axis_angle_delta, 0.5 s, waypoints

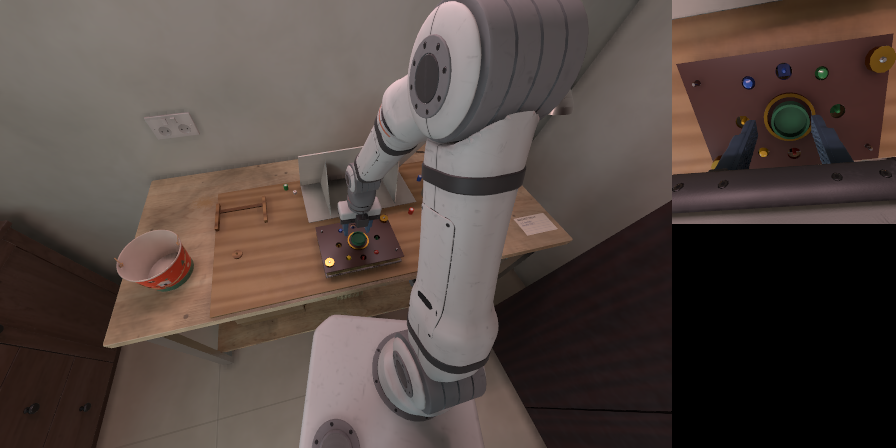R 426 129 926, 2 0 -100, 27 -96 0, 57. Base. Head 5 54. Camera -3 156 1543, 58 5 -81, 8 -100 0

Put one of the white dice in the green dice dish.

position: 6.1 12.1 1.0; rotation: 0.01 -0.40 -0.92 32.1; gripper: 2.7
base: 0.0 0.0 0.0
head: -0.1 0.0
